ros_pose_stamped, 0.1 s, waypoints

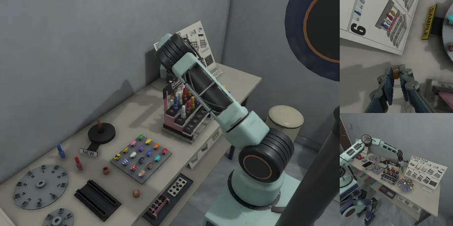R 593 -350 68, 12 -21 -97, -87 -49 0, 13. Base. Camera -22 472 796, 46 -60 -65, -79 -61 0
pose: {position: {x: 0.5931, y: -0.3501, z: 0.0675}, orientation: {x: 0.858, y: -0.499, z: 0.104, w: 0.060}}
gripper: {position: 0.0127}
base: {forward: 0.0000, left: 0.0000, turn_left: 0.000}

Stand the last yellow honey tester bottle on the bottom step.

pose: {position: {x: 0.5931, y: -0.3501, z: 0.0798}, orientation: {x: 0.861, y: -0.495, z: 0.103, w: 0.062}}
gripper: {position: 0.0079}
base: {forward: 0.0000, left: -0.0005, turn_left: 0.000}
